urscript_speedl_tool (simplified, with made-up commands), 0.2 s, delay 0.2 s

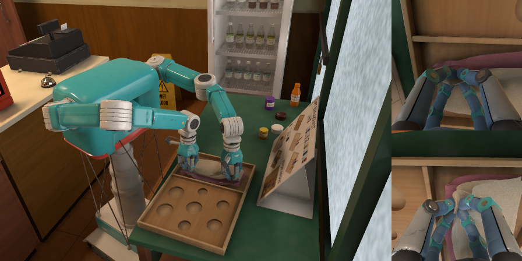R -53 800 934, -3 100 -8, 92 6 38, 3, tips 0 -9 124, 10 0 121, 0 8 123, -10 0 122. L 115 800 875, 2 99 -15, -92 -4 -40, 5, tips 0 8 123, 8 0 123, 0 -10 124, -10 0 122. Base. Camera 841, -2 55 83, 100 3 0

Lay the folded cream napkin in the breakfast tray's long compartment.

right: speedl(in_tool([-0.027, -0.027, -0.015, 0.16, -0.13, 0.04]), a=5)
right: rq_move(186)
right: set_thumb([0.000, 0.000, 0.000])
right: set_index([0.000, 0.000, 0.000])
right: set_middle([0.000, -0.002, 0.002])
right: set_ring([0.000, 0.000, 0.000])
left: speedl(in_tool([0.031, 0.027, -0.020, -0.16, 0.14, -0.02]), a=5)
left: rq_move(186)
left: set_thumb([0.000, 0.000, 0.000])
left: set_index([0.001, 0.000, 0.002])
left: set_middle([0.000, -0.002, 0.002])
left: set_ring([0.001, 0.000, 0.005])
set_base([0.000, 0.000, 0.00])
